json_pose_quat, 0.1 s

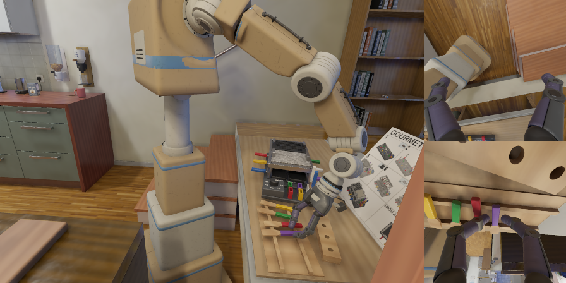R 202 -481 42, -40 19 -90, -43 -90 0, 21, tips 0 -19 146, 0 18 146. L 106 415 179, 1 0 -100, 67 75 1, 126, tips 0 90 136, 0 -90 137. Base. Camera -264 -846 515, 42 84 -35, 90 -44 3
{"right": {"position": [0.202, -0.481, 0.042], "rotation": [0.049, -0.950, 0.216, 0.221], "gripper": 0.021, "thumb": [0.000, -0.019, 0.146], "index": [0.000, 0.018, 0.146]}, "left": {"position": [0.106, 0.415, 0.179], "rotation": [0.002, 0.356, 0.934, 0.002], "gripper": 0.126, "thumb": [0.000, 0.090, 0.136], "index": [0.000, -0.090, 0.137]}, "base": [0.000, 0.000, 0.000]}

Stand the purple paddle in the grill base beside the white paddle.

{"right": {"position": [0.202, -0.480, 0.036], "rotation": [0.049, -0.950, 0.216, 0.219], "gripper": 0.012, "thumb": [0.000, -0.015, 0.146], "index": [0.000, 0.013, 0.146]}, "left": {"position": [0.105, 0.415, 0.179], "index": [0.000, -0.089, 0.136]}}
